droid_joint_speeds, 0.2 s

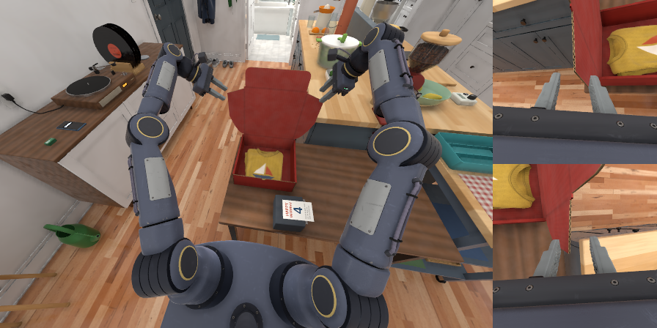R joints -1 50 13 23 -13 87 -91, 696 -198 340, 35 31 -88, 93 0 37, 40. L joints 14 57 36 19 -5 90 -100, 698 210 311, 26 -71 -66, -93 0 -37, 39. Torso joints 422. Base. Camera 48 11 688, 60 9 -80, 15 -99 0

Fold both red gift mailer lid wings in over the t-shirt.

[0.06, -0.14, 0.01, 0.51, 0.02, -0.36, 0.06, 0.64, 0.11, -0.12, 0.02, 0.59, 0.04, -0.43, 0.01, 0.64, 0.000, 0.000, 0.000, 0.00]
